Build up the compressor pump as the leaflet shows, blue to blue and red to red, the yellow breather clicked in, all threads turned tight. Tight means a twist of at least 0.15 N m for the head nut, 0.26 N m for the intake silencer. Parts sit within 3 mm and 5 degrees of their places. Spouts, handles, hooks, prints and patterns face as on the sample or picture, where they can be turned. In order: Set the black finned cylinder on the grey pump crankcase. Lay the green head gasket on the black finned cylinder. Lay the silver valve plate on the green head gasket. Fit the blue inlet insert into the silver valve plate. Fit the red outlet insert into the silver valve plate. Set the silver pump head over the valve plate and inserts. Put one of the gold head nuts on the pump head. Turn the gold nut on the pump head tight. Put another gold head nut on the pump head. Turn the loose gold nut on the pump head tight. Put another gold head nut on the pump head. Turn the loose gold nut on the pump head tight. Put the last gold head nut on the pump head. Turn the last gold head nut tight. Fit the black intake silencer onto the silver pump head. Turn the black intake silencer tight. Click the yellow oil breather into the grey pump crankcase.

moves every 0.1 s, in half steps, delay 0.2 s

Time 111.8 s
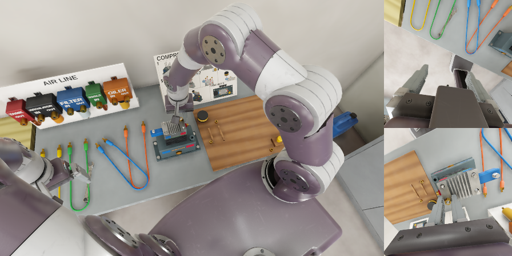C561 R489677357500600500402501478020e518562330 L416650283500600500585500553094e452537259

R503498497500390500500
R501498499500388500500
R503498500500388500500
R503498500500390500500
R503498500500390500500
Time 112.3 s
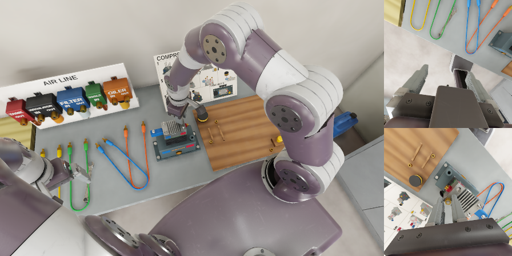C561 R490677357500600500470500405020e518562330 L416650283500600500585500553094e452537259

R503498500500390500500
R501498499499390499500
R501498499500390500500
R500498500500390500500
R503498500500390500500
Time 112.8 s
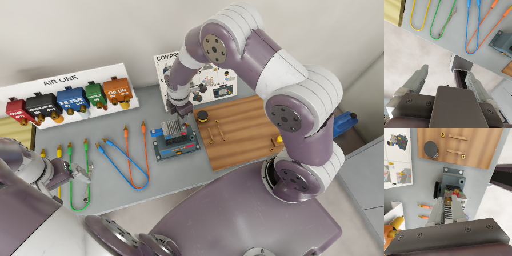C561 R490677357500600500567500426020e518562331 L416650283500600500585500553094e452537259

R503498500500394500500
R501498499499406501500
R501498499499432501500
R501500499500468500500
hold
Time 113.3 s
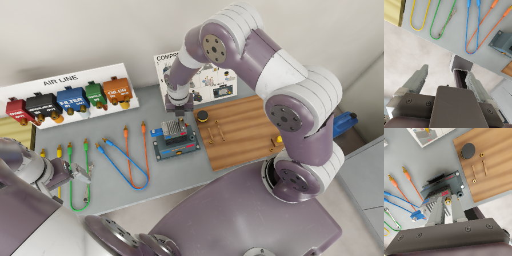C561 R489677357500600499599500511020e518562331 L416650283500600500585500553094e452537259

hold
R503498500500502500480
hold
hold
hold
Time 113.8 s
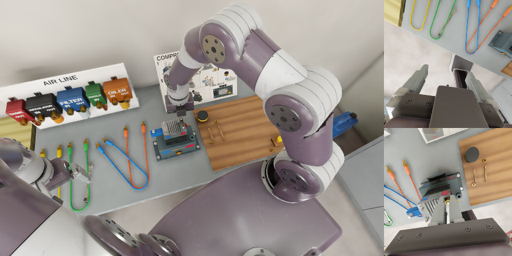C561 R489677357500600499598500519012e518562331 L416650283500600500585500553094e452537259

R501498499500514500500
R501498499501538501500
R503498500501564501500
R501498499501590501500
R501498499500606500500
R501498499501608501500
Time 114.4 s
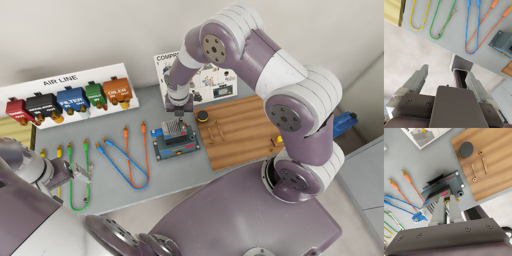C561 R489677357500600499600500492012e518562331 L416650283500600500585500553094e452537259

R501498499503608500500
R501498499501610499500
R501498499500610500500
R500498500500608500500
R500498500500610500500
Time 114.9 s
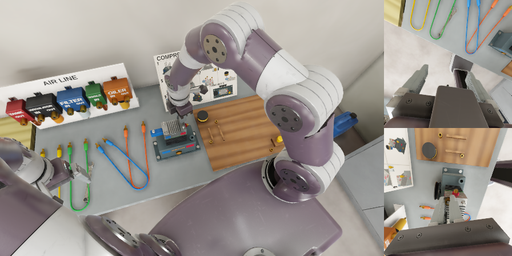C561 R490677357500600500545500411012e518562331 L416650283500600500585500553094e452537259

R500498500503610500500
R500498500503610500500
R500498500501610501500
R501498501501610501500e494496506 Le501500499
R501498501501612501500
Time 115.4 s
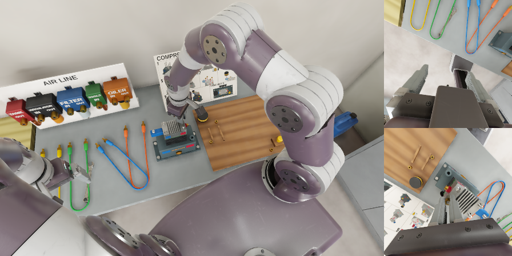C561 R490677356500600500447500415012e518562330 L416650283500600500585500553094e452537259

R501498501501612501500
R501498501503612500500
R501498501501612499500
R501498501500614500500
R501498499501604501500
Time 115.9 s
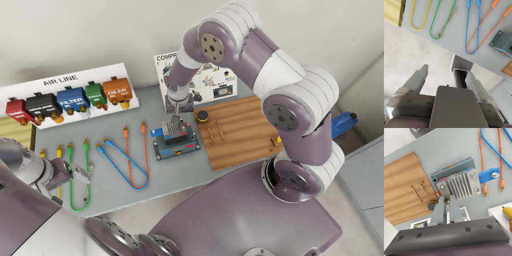C561 R489677356500600500400500501013e517561331 L415650283500600500585500553094e452537259

R500498497501582501500
R500498497500554500500
R500498500500524500500
hold
hold
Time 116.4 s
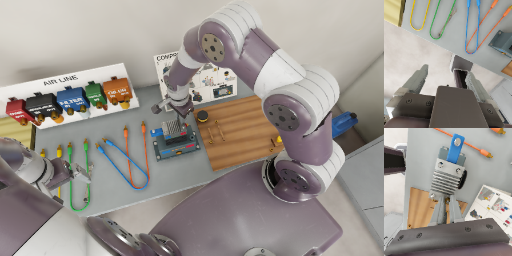C561 R490677357501600500432501573013e518561331 L416649283500600500585500553094e452537259

R500498500501528501500
R500498500501558501500
R500498500501568501500
R500498500500568500500
R500498500500544500500
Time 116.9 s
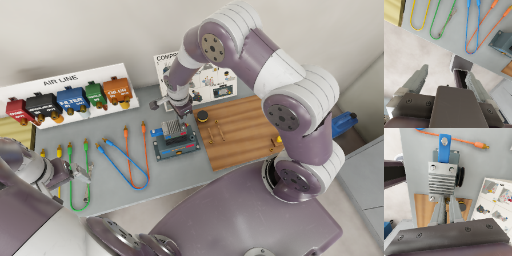C561 R490677357501600500450500587013e518561331 L416649283500600500585500553094e452537259

R501498501501518501500
R501498501501506501500
hold
R501498501500502500510
R501498501500502500507
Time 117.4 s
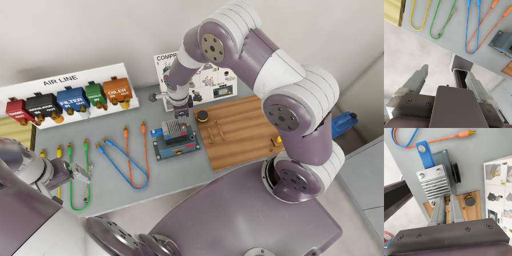C561 R489677357500600499479501598014e518562331 L416650283500600500585500553094e452537259

R501500499
hold
R503496497
R506478497501498501500
R513464499501492501508
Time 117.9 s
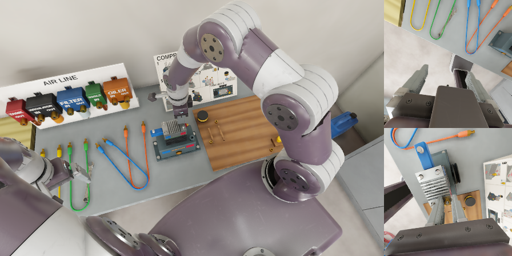C561 R489677357501600499480501598021e517562331 L416650283500600500585500553094e452537259

R535476496500468500500
R558498493499446499500
R573516491499432499500
R579524491500426500500
R582526491500424500500
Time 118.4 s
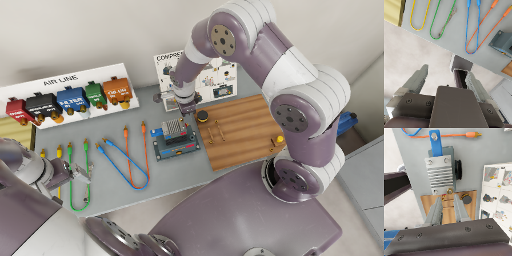C561 R496673356500600500459500591029e522557330 L416650283500600500585500553094e452537259

R581526490499422499500
R581526490500422500500
R581526490500424500500
R582526488500424500500
R582526488499422499500
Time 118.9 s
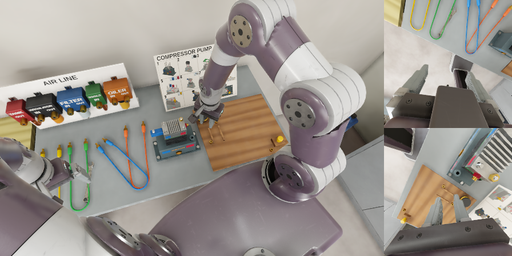C561 R517680354500600500409500542029e531557335 L416650283500600500585500553094e452537259

R581526490500422500500
R581526490500422500500e544518541 Le501500499
R579526491500424500500e548520548 Le501502499
R579526491500424500500e558524535
R579524494501424499500e568524525
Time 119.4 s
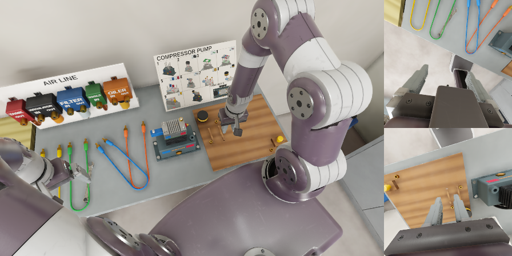C561 R539688351500600500404500471029e543561344 L416650283500600500585500553094e452537259

R581526490501422499500
R581526490500422500500
R579526491500424500500
R579526491501424499500
R581526490501422499500
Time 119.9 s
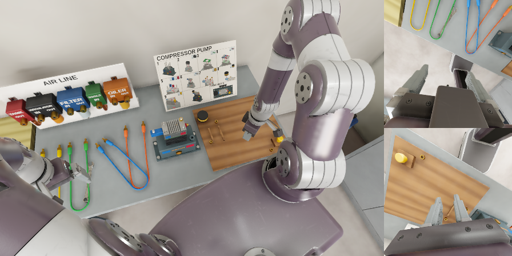C561 R561695349499600500448499415029e562568351 L416649283500600500585500553094e452537259

R581526490501424499500
R581526490501424499500
R576528491501426499500
R568532494501436499500
R544534495501460499500
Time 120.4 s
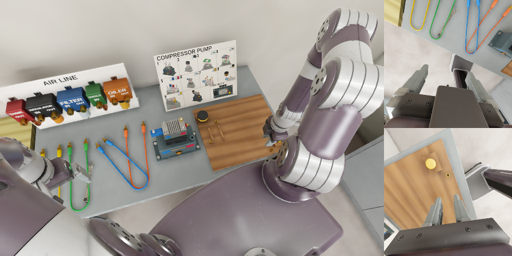C561 R582702347499600500517500401029e585575350 L416649283500600500585500553094e452537259

R518532498501482499500
R503520500
R500506500
hold
hold
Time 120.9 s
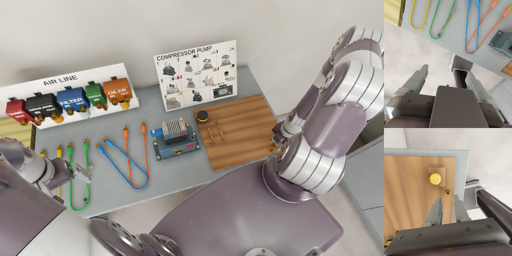C561 R592711346499600500548501412029e595584349 L416649283499600500585500553094e452537259

hold
hold
R499498499
R497498497
hold
hold
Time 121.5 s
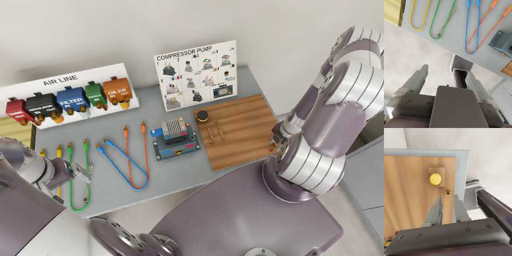C561 R592711346499600500547500412029e595584349 L416649283499600500585501553094e452537259

hold
R501518499
R501538499499502499500
R500544500
R500542500
R501536499
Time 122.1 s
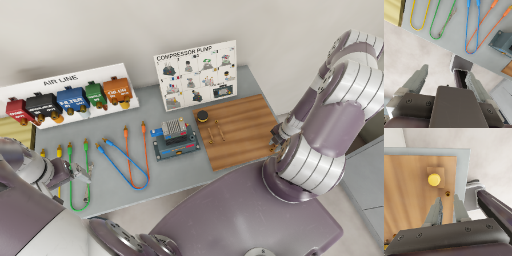C561 R592715346500600500547500412029e595588350 L416649283499600500585500553094e452537259

R501528499
R500514500
R499502499
hold
R500498497501500499471
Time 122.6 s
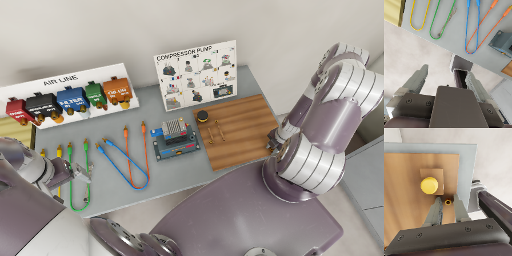C561 R592724346500600499547499412029e596597351 L416649283499600500585500553094e452537259

hold
hold
hold
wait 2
R499478499
R499458499
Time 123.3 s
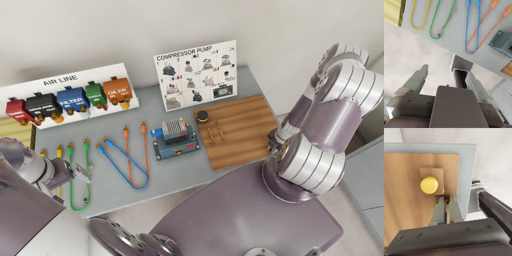C561 R592724346501600500547500412012e595597351 L416649283499600500585500553094e452537259

R490442499499496501500
R475436497499490501500
R448438496500480500500
R424446495500472500500
R408454496499466501500
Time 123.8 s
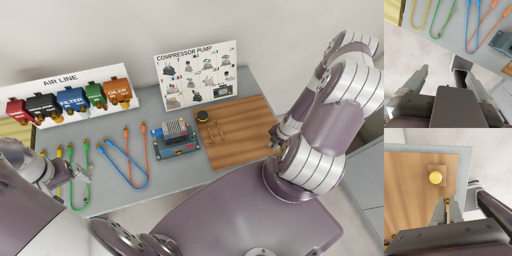C561 R590713346501600500550500413012e592586350 L416649283499600500585501553094e452537259

R402456496500462503500
R404456495500462503500
R404458495500462503500
R404458495500462503500
R404456495499462501500
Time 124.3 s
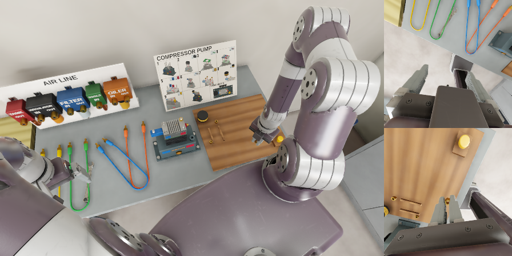C561 R566700345501600500574499433012e567573352 L416650283499600500585501553094e452537259

R404456495499462501500
R405456496499462501500
R405456496499464501500
R405458496499464501500e444464448
R404456501499462501500e456468439 Le500502500
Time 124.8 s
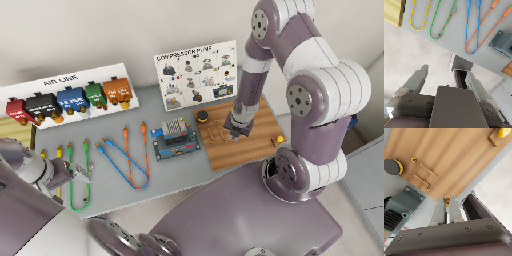C561 R540688344501600500593499463012e541561342 L416650283499600500585501553094e452537259

R405452502500462500500
R404454498500462500500
R402456496500462500500
R402456496499462501500
R404458498499462501500
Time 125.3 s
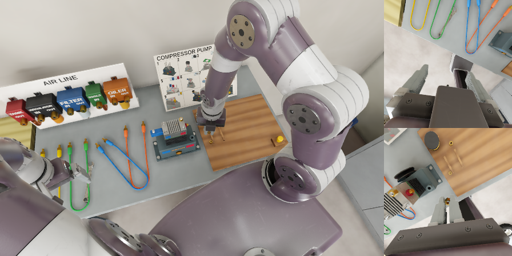C561 R514677344501600500600499496012e528553328 L416649283499600500585500553094e452537259

R404462498499462501500
R404466498500464503500
R412478498500468503500
R425492496499472501500
R449510498499480501500
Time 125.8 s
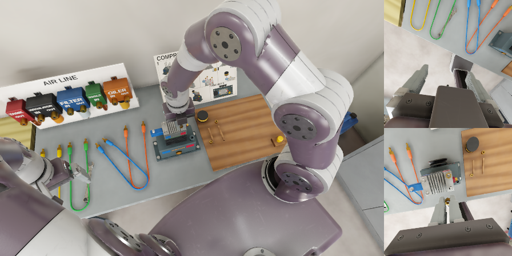C561 R488666343501600500595499531012e519551321 L416650283499600500585500553094e452537259

R472520500500490503500
R489514500501496501500
hold
hold
hold
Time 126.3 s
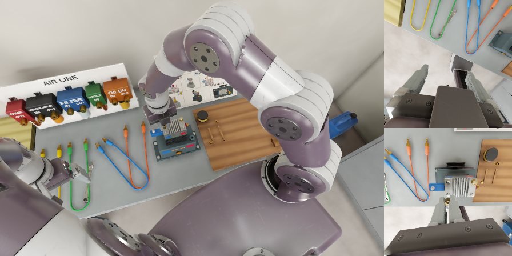C561 R475668343500600500589500545012e512556320 L415650283500600500585500553094e452537259

hold
hold
R506500500
hold
R506498500
hold
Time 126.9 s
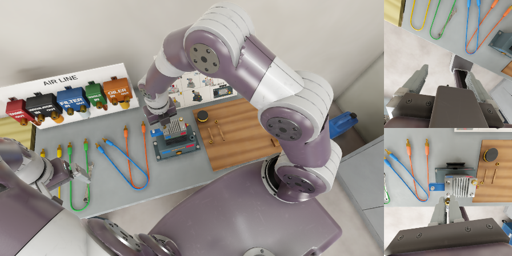C561 R475669343501600500589499546012e512556320 L415650283500600500585500553094e452537259

R503498500
hold
R501506499
R501516499499500501500
R501522499
